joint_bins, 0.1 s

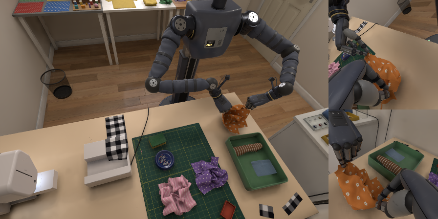R joints 48 37 -76 120 30 -59 76, 432 16 895, -12 41 -90, 96 29 0, 0, tips 15 36 125, 17 50 125, 7 45 63, -10 43 56, -22 42 51. L joints 61 52 -77 98 107 -68 -71, 450 176 888, -1 0 -100, 28 96 0, 0, tips 12 -39 125, 16 -52 126, 6 -45 62, -10 -43 56, -22 -42 51. Torso joints 728. Base. Camera 874 -573 1677, -54 23 -81, 28 96 8

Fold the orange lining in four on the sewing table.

131 129 130 128 132 127 127 0 128 128 128 128 128 128 128 128 128 128 128 128 128 128 128 130 129 129 130 128 129 136 1 128 128 128 128 128 128 128 128 128 128 128 128 128 128 128 128 128 128 128
